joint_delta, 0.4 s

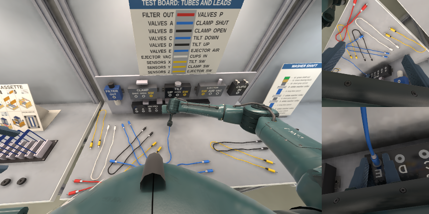R joints 65 23 -91 82 32 -63 75, 592 -89 67, 59 -2 -81, 0 100 -2, 28. L joints 93 117 -84 122 112 -85 -56, 266 436 283, 19 -33 -92, 88 47 2, 110. Torso joints 500. Base. Head -3 45. Camera 110 -4 590, 71 -4 -71, -5 -100 0

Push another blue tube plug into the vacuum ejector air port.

R516571497692500426524500 L500500499500500501499500 B500500500 E499500
